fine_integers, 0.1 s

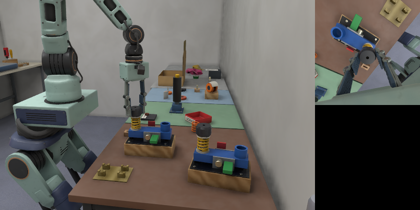R 307 22 172, -1 1 -100, -69 -72 0, 48. Base. Camera 545 -907 483, -15 94 -29, 99 16 -1
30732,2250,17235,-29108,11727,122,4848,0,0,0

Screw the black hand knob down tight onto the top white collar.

30731,2250,17235,-29455,10833,123,4294,-9,-3,0
